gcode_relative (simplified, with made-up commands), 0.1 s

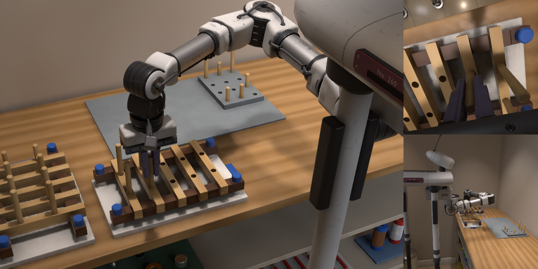R 448 383 105, 0 0 -100, 1 100 0, 11. Base. Camera -469 652 855, 76 -32 -57, -39 -92 0

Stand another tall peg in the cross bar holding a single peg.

G91 G1 X0.0 Y0.0 Z0.0 A0.0 B0.0 C0.0 S28.8
